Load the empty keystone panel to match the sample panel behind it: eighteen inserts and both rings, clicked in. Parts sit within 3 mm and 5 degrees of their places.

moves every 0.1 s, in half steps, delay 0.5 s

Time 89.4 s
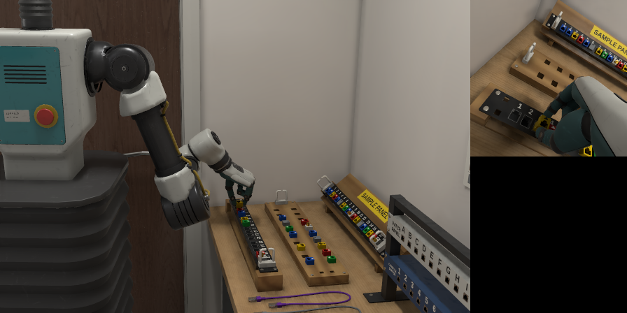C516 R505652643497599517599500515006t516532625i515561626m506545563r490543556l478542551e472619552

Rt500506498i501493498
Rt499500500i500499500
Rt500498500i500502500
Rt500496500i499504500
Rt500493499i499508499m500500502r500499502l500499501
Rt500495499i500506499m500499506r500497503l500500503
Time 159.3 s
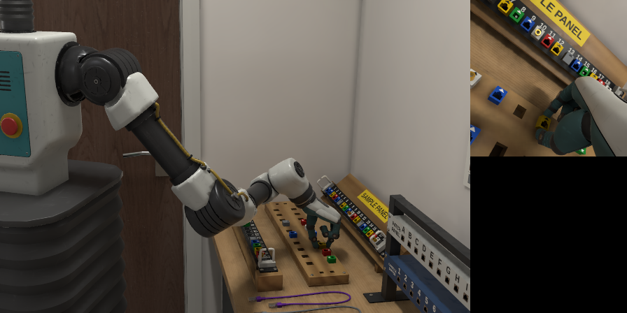C516 R559660590500600500599500516008t515530625i515563626m507543574r490540566l479539560e490607518

R497486501t501513496i502487496m500500497r500500497l501501497
R497470501i502488497m500500497r500500497l501501497
R498452499m500500497
R488438500i502488496m500500497r500500497l500500498
R474430502
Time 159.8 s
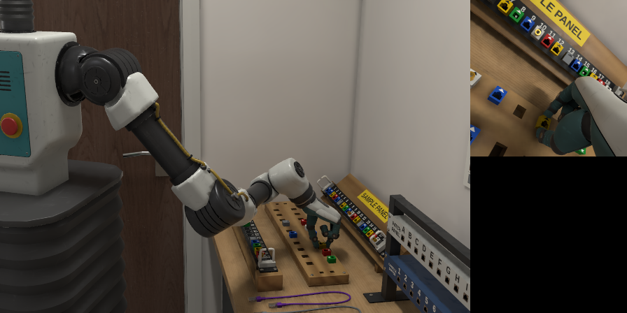C516 R559660590500600500599500516006t515532624i515561625m507544572r490540563l479539557e490607518

R444440506m500500497r500501497l500500498
R413460509
R389482511m500500497l500501498
R381494512
R381498512m500501498r499501499
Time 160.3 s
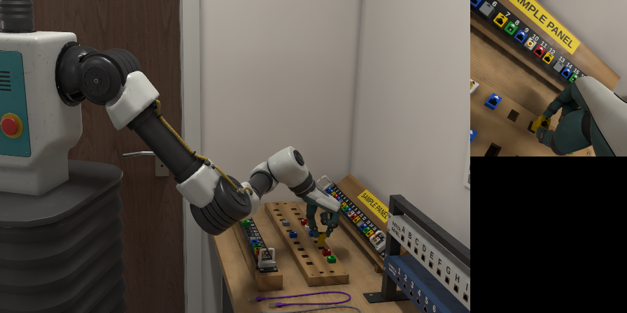C516 R558651590500600500599500516005t515532624i516561626m507544567r490540559l479540554e493605515

R381498512
R387502510
R401510509
R430520507
R463528505
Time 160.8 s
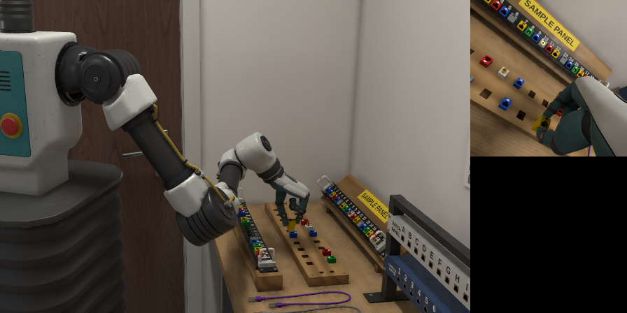C516 R536645592500600500599500516006t515532624i516561626m507544564r490541557l478541551e486610513

R490524501
hold
hold
R497498501
hold
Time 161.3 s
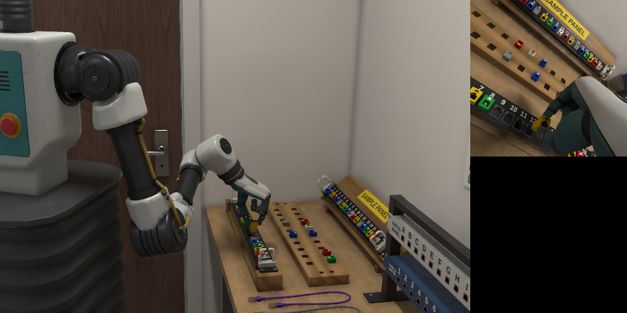C516 R513647594500600500599500515006t515532624i516561626m507545563r490542556l478541551e461621518

hold
hold
R499498502499500497500
R499500502500502496500
R497506501
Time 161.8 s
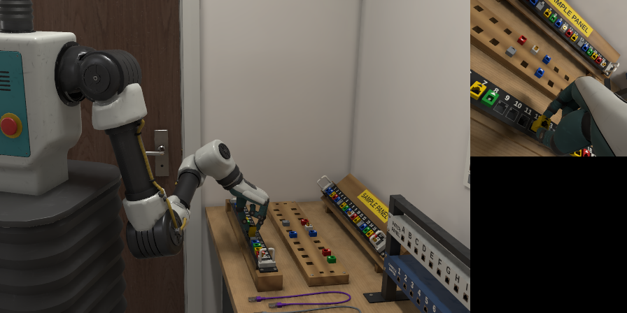C516 R513650594500600500599500516006t515532624i516561626m507545563r490542556l478541551e459622518

R497512501
R498520499
R500524500
R497518501
R497506501
hold
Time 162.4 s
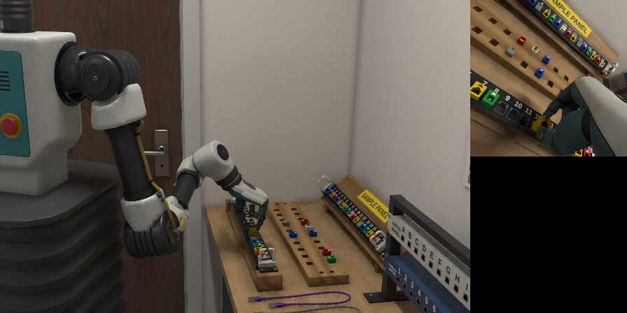C516 R513651594502600500599498515006t515532624i516561626m507545563r490542556l478541551e458622518

hold
Rt501506498i501494498
Rt500501500i500499500
Rt500498500i500502500
Rt500496500i500504500
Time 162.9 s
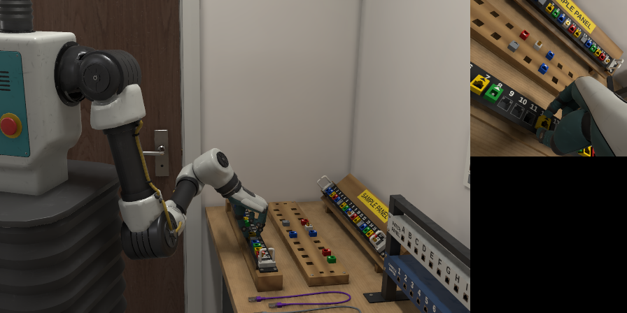C516 R513655594502600500599498515006t515532624i516561626m507545563r490542556l478541551e457623517

Rt500493500i499507500m500500502r500499502l500499502
Rt500495500m500497504r501497503l501498503
Ri500503500m499500505r500499506l500499505
Rm500498506r500500504
R499490502t501500500m500500507r500499503l500500502
R502474501r500500502l501500502
R511470504499498502500r500500502
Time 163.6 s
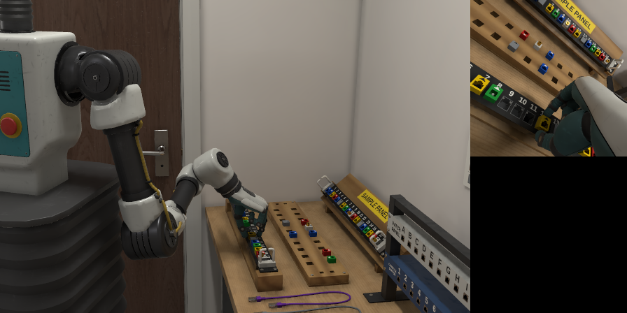C516 R513655594502600500599498515015t515526624i515567626m507545564r490541557l478540552e457623517

R524480506m499501502r500500502
R527496508501498503500r500500502l500500502
R516506504r500500502
R502516501
R492528498
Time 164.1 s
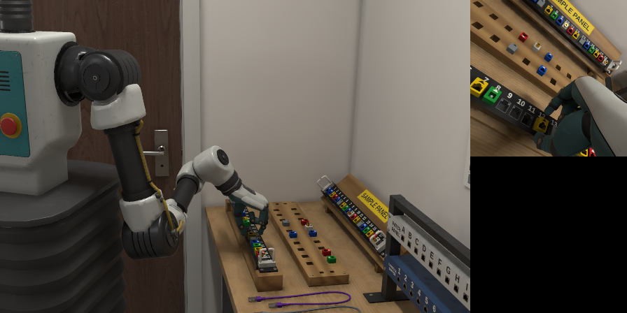C516 R513653594502600500599498515016t515525624i515569626m507543573r490540563l479539557e457622518

R490530497
Rt500498501
hold
Rt499493502
Rt499492502
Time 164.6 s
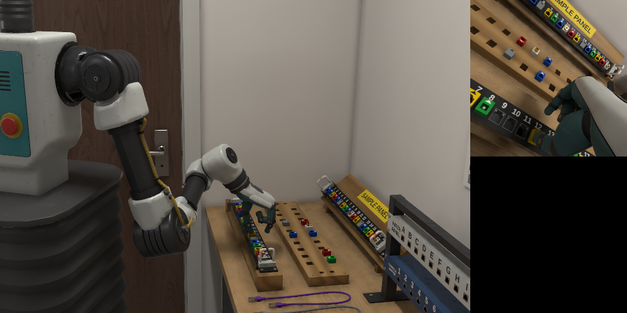C516 R517653595500600501599500516015t515526624i515569626m506544574r490540566l478539559e463621518

Rt499491502
R498508499t499490502
R500494500
R502482501t499489503
R504472497t499490502
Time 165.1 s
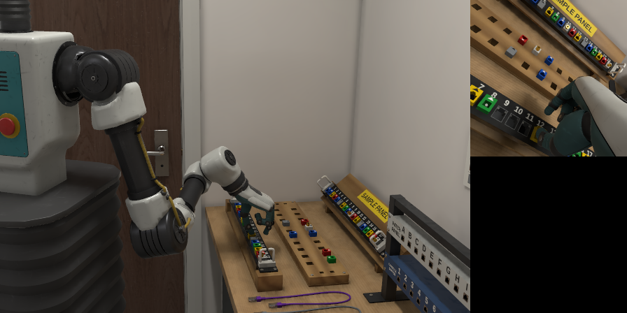C516 R517654595500600501599500516011t515531623i515569626m506544574r490540566l478539559e462621517

R524470490t500492501
R552474481t500499500
R583484470t501505499
R597492465t501506499
R604496464t500505499
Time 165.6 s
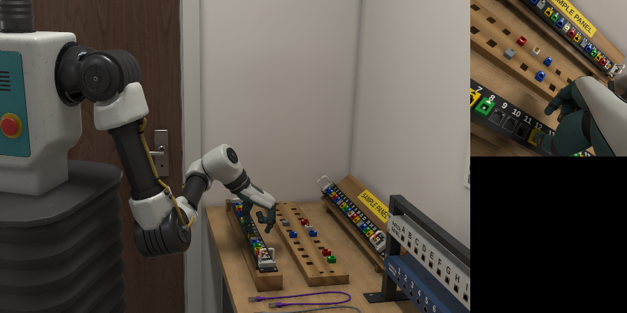C516 R518652595500600500599500516017t515524625i515569626m506544574r490540566l478539559e463621518

R604496464
R604496464
R599502466
R583518470
R561536477
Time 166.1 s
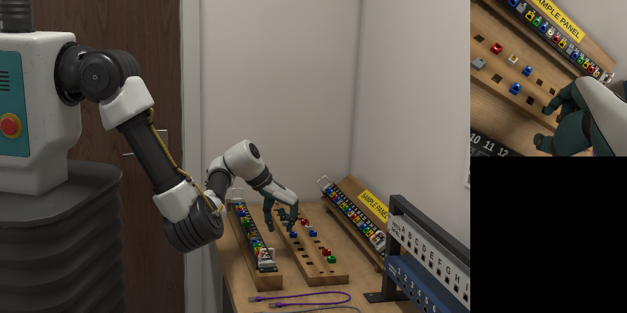C516 R534649589500600500599500516018t515524625i515569626m506544574r490540566l478539559e480613511

R534544489
R511544497
R499532502
R497522501
hold
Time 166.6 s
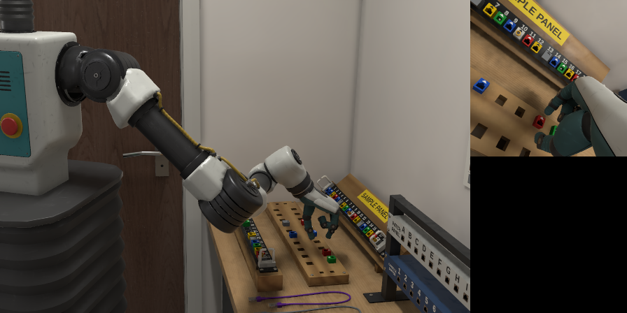C516 R557651581500600500599500516016t515525624i515569626m506544574r490540566l478539559e497598503

hold
hold
hold
Rt500505500i500494500
hold
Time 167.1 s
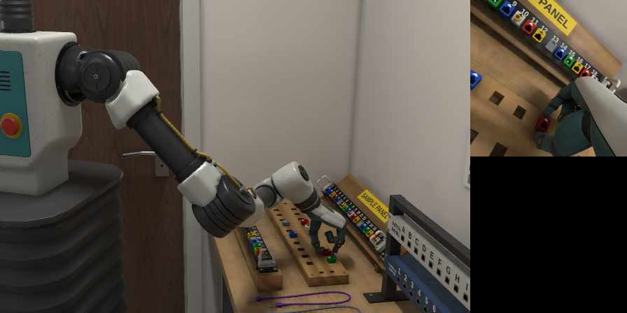C516 R560660580500600500599500516016t515525624i515569626m506544574r490540566l478539559e494602506

Rt500505500i500493500
Rt500504500i500493500
Rt500504500i500493500
Rt500503499i500496498
Rt501507498i501493497m500500498r500501498l501500499
Rt501512496i502489495m500500497r500500497l501500497
R498494499t501513496r500500497
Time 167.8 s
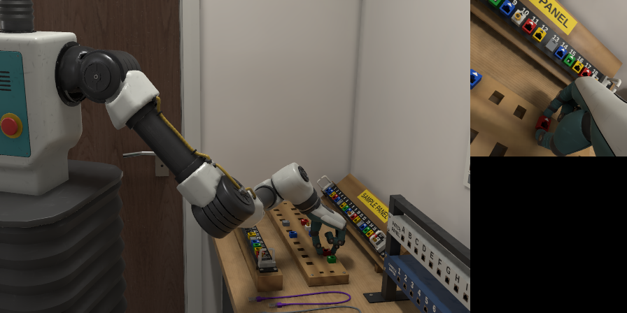C516 R560660580500600500599500516009t515530624i516563626m506544574r490540566l478539559e494602506

R497486501i502489496m500500497r500500497l501500497
R497470501m500500497r500500497
R499450502m500500497r500500497l500500498
R492438502m500500497r500500497l500500498
R479432509
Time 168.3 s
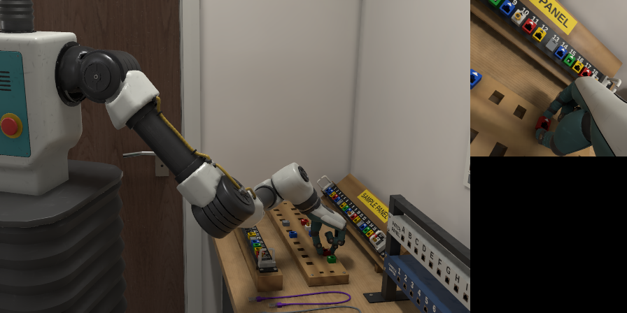C516 R560660580500600500599500516007t515530624i516560625m506544573r490540564l479539558e494602506

R454442518m500500497r500501497l500501498
R426460530
R406482537m500500497l500501498
R399492542
R396496543m500500497r499501499l500501499
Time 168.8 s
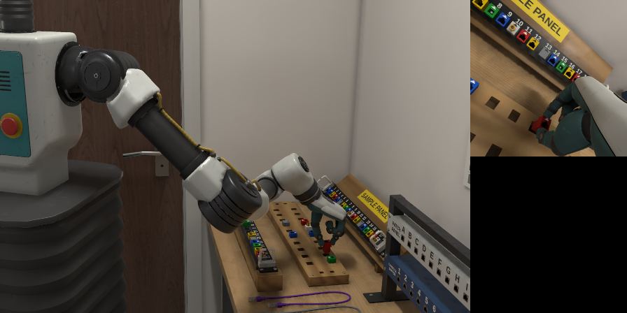C516 R560653580500600501599500516006t515531624i516560625m506544569r490540560l479540554e498597503

R399498542
R399498542
R399498542m500501500r500502499
R403504538
R415512533
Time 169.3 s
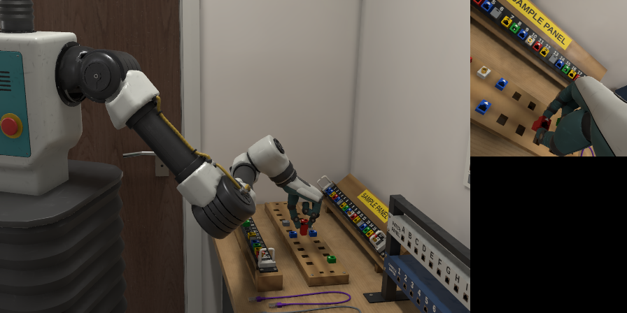C516 R543645587500600500599500516006t515531624i516560625m506544565r490541557l479541552e492603506

R439520523
R468526512
R492522502
hold
R500502500
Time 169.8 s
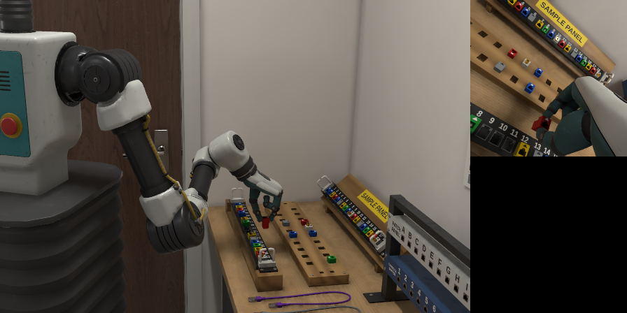C516 R520645597500600500599500516006t515531624i516560625m506545563r490543556l478542551e467620520

hold
hold
R497498501498502499500
R499500502497504501500
R499506502
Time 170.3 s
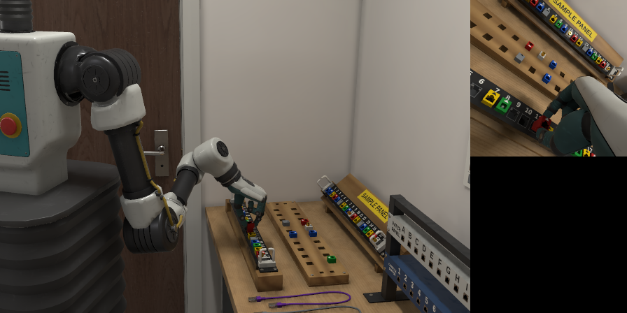C516 R512650600500600500599500516007t515531624i516560625m506545563r490543556l478542551e457623524

R499512502
R497520501
R497524501
R497518498
hold
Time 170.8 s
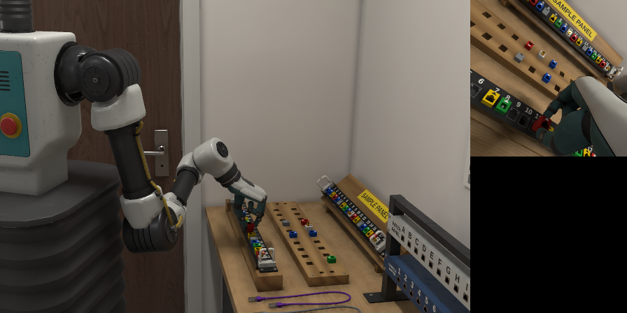C516 R512650600500600499599500515007t515531624i516560625m506545563r490543556l478542551e456623525

hold
hold
Rt501506499i501494499
Rt501500500i500499500
Rt500498500i500502500
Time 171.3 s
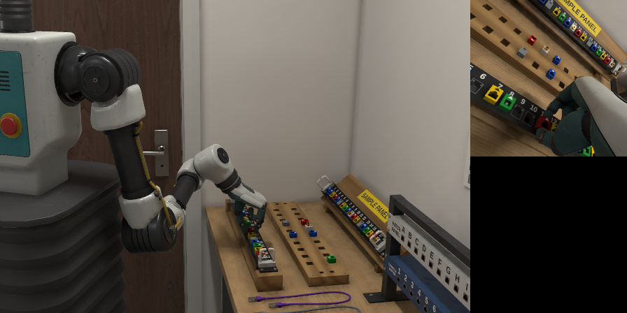C516 R512655600500600499599500514006t515531624i516560625m506545563r490543556l478542551e455623524

Rt500496500i500504500
Rt500495500i500506500m500500502r500499502l500499501
Rm500498506r500497503l500499503
Rt500498500i499503500m500499504r500499505l500499503
Rm500499507r500499503l501498506
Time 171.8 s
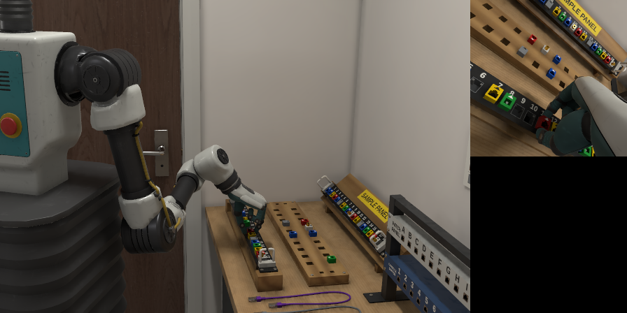C516 R512655600500600499599500514008t515530624i516562626m506545563r490543556l478542551e455623524

R499490502r500501505l500500503
R502474501501498498500m500500505r500499505l500500503
R510468503
R524480506m500500502r500500502l501500502
R527496506r500500501
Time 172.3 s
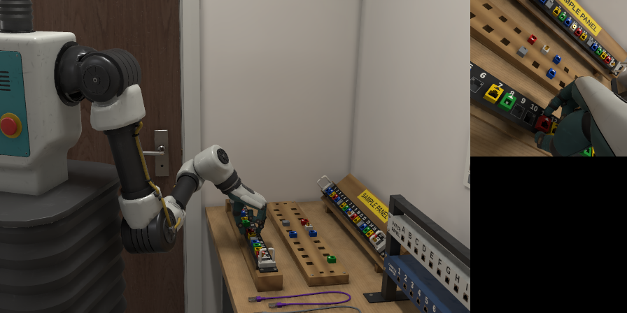C516 R512655600500600499599500514016t515525624i515568626m506544568r490541560l478540554e455623524

R517508503
R502516501l500499501
R492528498
R490528497
R490524497
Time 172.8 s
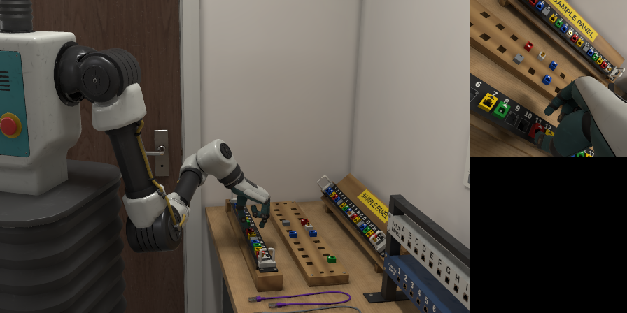C516 R515651600500600500599500515016t515525624i515568626m506543574r490541565l478540558e458622525

R495522497499498502500t501495502
Rt501493502
Rt501491503
R497520498t501490503
R498508499t501490503
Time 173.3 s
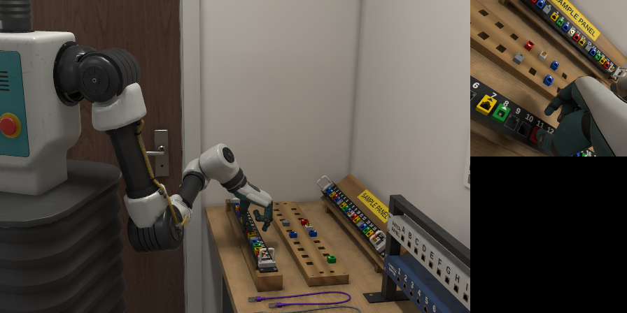C516 R516654601501600500599499515011t515530623i515568626m506543574r490540566l478539560e459622524

R500494500t501489502
R502482501t501488502
R503474504t500489501
R520470513
R544474524t499500500
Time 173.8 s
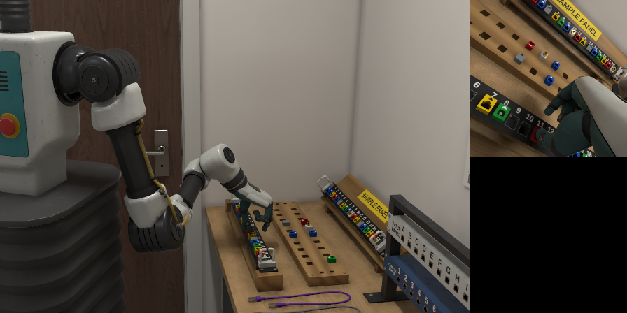C516 R516654601500600501599500516011t515530624i515568626m506543574r490540566l478539560e460622524

R571482537t500506499
R585492545t500507499
R592496549t500505499
R592498549
R592498549
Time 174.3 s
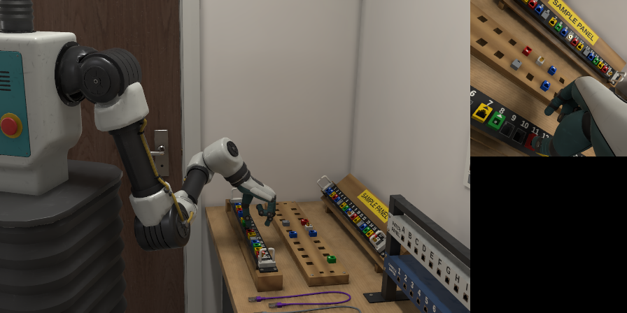C516 R519650602500600500599500516023t515518625i515568626m506543574r490540566l478539560e462621525

R587502546
R571518537
R552534526
R527544513
R509544505
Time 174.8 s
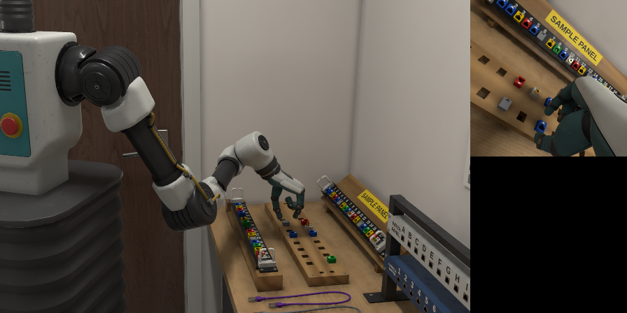C516 R540649613499600499599501516016t515525624i515568626m506543574r490540566l478539560e475615537

R497534501
R497520498
R497506498
hold
hold
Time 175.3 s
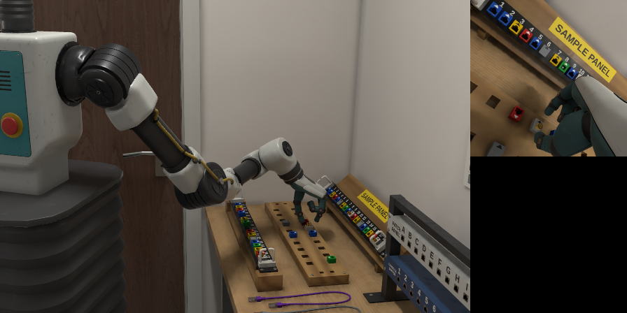C516 R554656620499600499599501516016t515525624i515568626m506543574r490540566l478539560e481607550

hold
hold
hold
hold
R497496496
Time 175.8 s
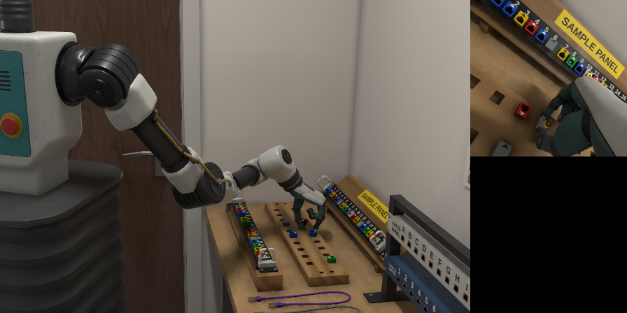C516 R554660620500600500599500516016t515525624i515568626m506543574r490540566l478539560e480607551

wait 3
Rt499504500i500494500
hold
Rt500504500i501493500
Rt500504500i500499499
Rt500504500
Rt500504500
Rt500501500i500497500
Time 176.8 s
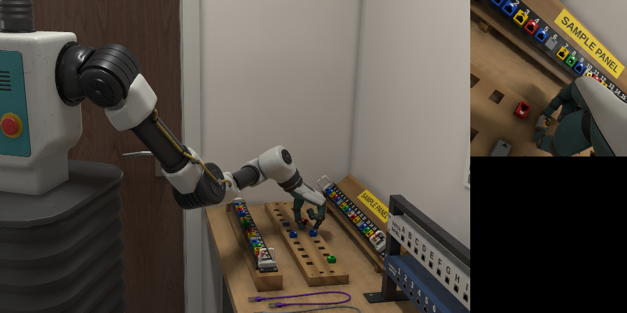C516 R554660619500600500599500516014t515526624i515567626m506543574r490540566l478539560e480608551

Rt501505498i501492498m500500499r500500499l501500499
R498496499t501509497i502488497m500500497r500500497l501500497
Rt501511497
R498494499m500500497r500500497l501500497
R497488501i501490497m500500497r500500497l501501497
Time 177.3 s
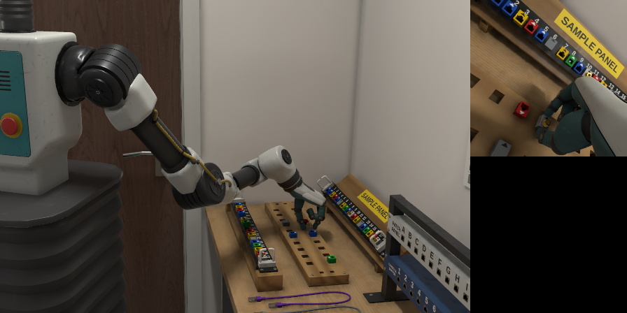C516 R554660619500600500599500516007t515532625i515564625m506544574r490540566l478539560e480608551

R497478501t501510497m500500497
R498460499m500500497r500500497l500500498
R495444497m500500497l500500498
R482432492m500500497r500501497l500500498
R462432486
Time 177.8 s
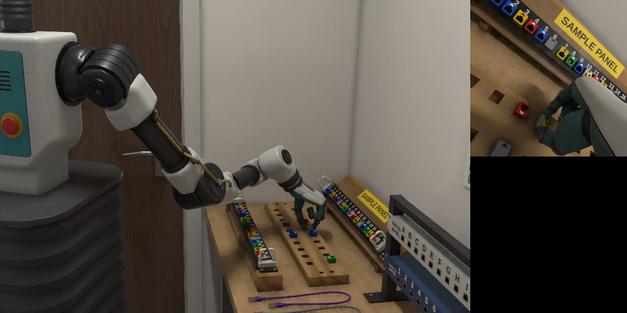C516 R554660619500600500599500516005t515532624i516562625m506544571r490540562l479539556e480608551

R433450477m500500497l500501499
R407470466r499501498l500501499
R389488461
R387494460m500501499r499501499l500501499
R386498462
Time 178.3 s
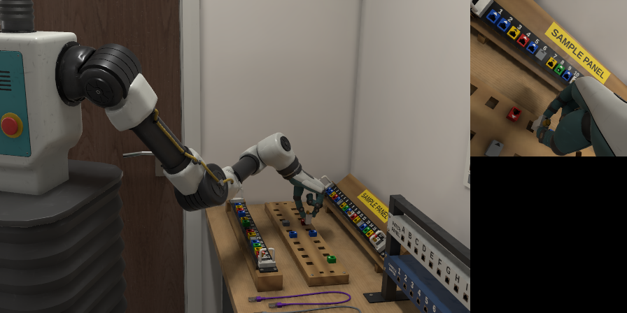C516 R552650619500600500599500516005t515532624i515561625m507544566r490541558l479540553e481608549

R390500464
R401508468
R417516472
R448524483
R479526493
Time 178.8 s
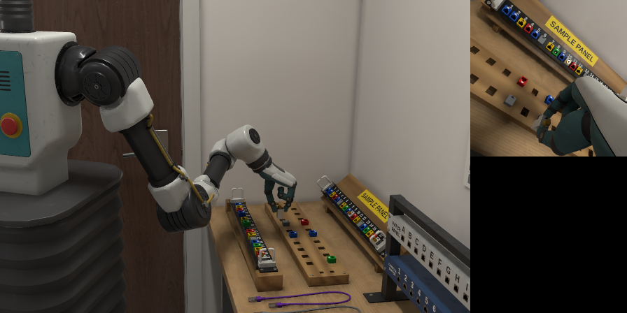C516 R530644611501600500599499516006t515532624i515561625m507544563r490542556l478541551e472616538

R497518498
hold
hold
R497498501
hold
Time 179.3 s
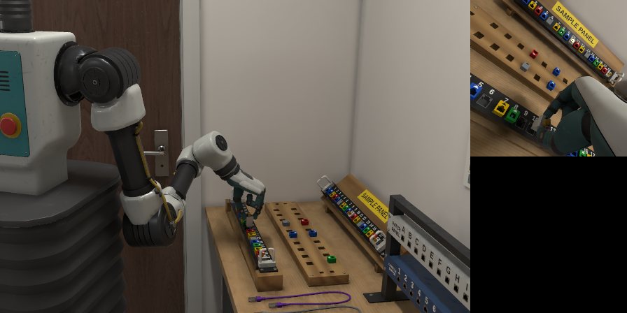C516 R511648605500600500599500516006t515532624i515561625m507545563r490542556l478542551e455622531

hold
R497500501
R497504501
R498508499
R498514499
R498522499
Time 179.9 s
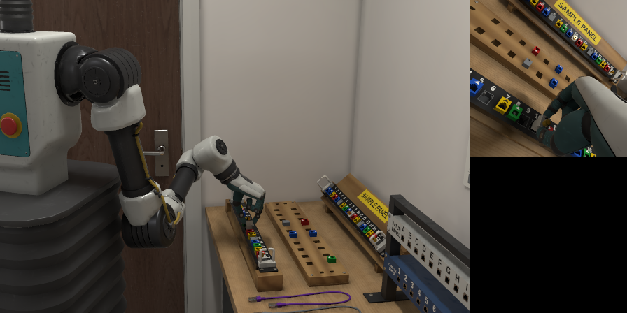C516 R511650605500600500599500516006t515532624i515561625m507545563r490542556l478542551e454623530

R497522501
hold
hold
hold
hold
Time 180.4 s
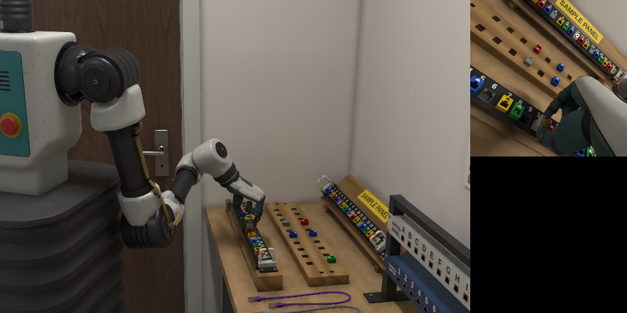C516 R511652605500600500599500516006t515532624i515561625m507545563r490542556l478542551e454623529

hold
hold
R499498502
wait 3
Rt501505499i501495499
Rt500501500i500499500
Rt500498500i500502500
Rt500496500i500504500
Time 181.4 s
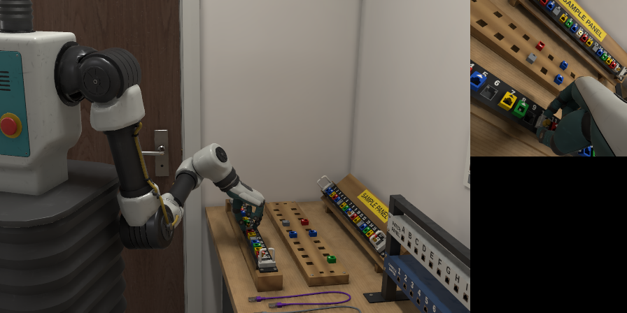C516 R511655605500600500599500516006t515532624i515561625m507545563r490542556l478542551e453623529

Rt500495500i500505500
Ri500503500m500500501
Ri499502500m500499505r500498503l501498503
Ri500501500m500500506r500499506l501498506
R500484500i500501500
R500462500m500501504r500500503l500500502
R510456503m500500502r500500502l500500502
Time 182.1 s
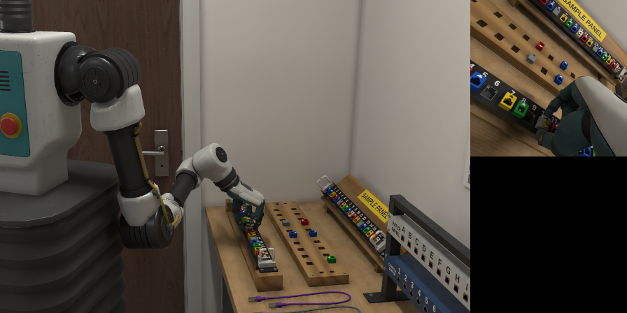C516 R511655605500600500599500516012t515528624i515566625m507545563r490542556l478542551e454623529

R526472507m500500502r500500502
R530494508m499500502l501499502
R519506503r500500502l500500502
R502514501m500500502
R494522499r500500502l500500501
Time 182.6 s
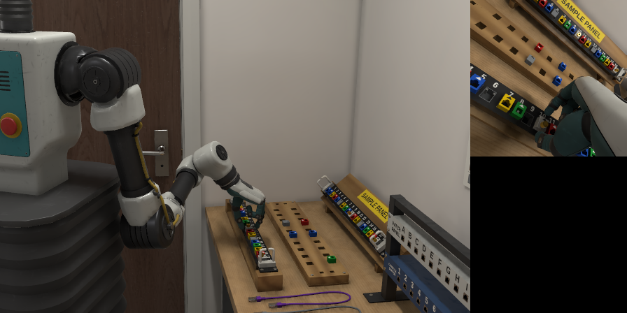C516 R511653605500600500599500516015t515526624i515568625m507545569r490541562l479540556e454623529

R490526497t501499500
R493526496m500499501l501500500
hold
Rt501495502m500499501
Rt501494502
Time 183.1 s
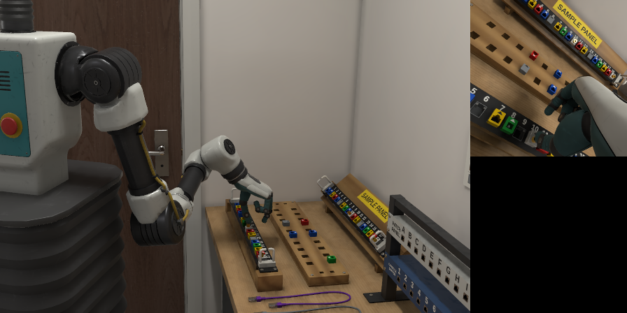C516 R516650606500600500599500516015t515526624i515568625m506544572r490541565l478539559e459622531

R497522498t502494502
R498514499t502494502
R498504499t502493502
R500492500
R503482502t502493502
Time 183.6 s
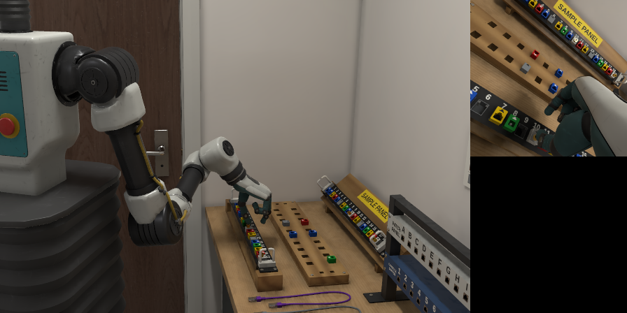C516 R515651606500600501599500516013t514528623i515568625m506543574r490541566l479539560e459622530

R530480503t501495501
R563486505t499502500
R594496504t499504499
R606504506t499504499
R596520505
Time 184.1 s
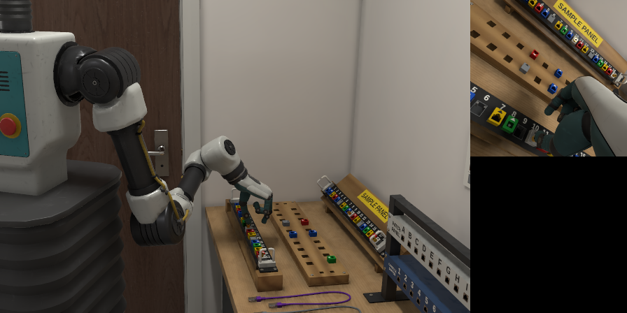C516 R516650606499600500599501516016t516525625i515568625m507543574r490541566l479539560e459622531

R571536505
R536546502
R511544501
R497532501
R496520500
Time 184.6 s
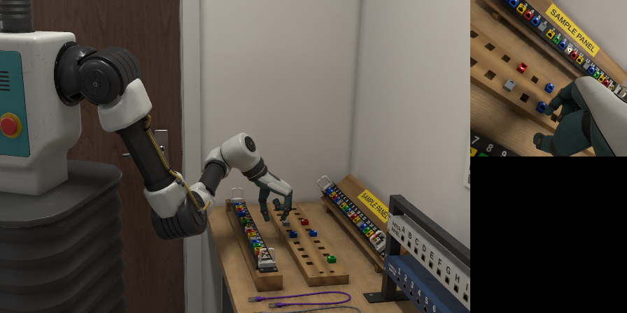C516 R532649607500600500599500516017t516524625i515568625m507543574r490541566l479539560e473617532

R498508499
hold
R498498499
hold
hold
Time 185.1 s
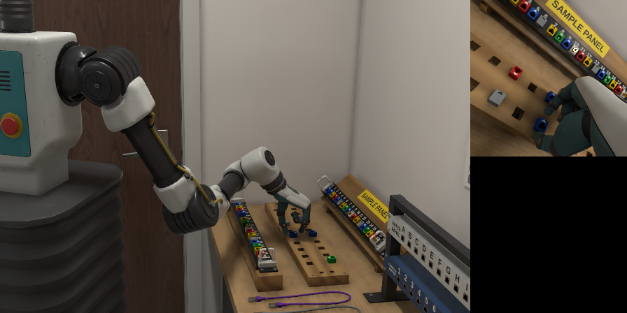C516 R542659608500600500599500516016t516525625i515568625m507543574r490541566l479539560e476615534

Rt500505500i500495500
hold
Rt499505500i500495500
Rt499505500i500495500
Rt499505500i500495500
Rt500501500i500498500
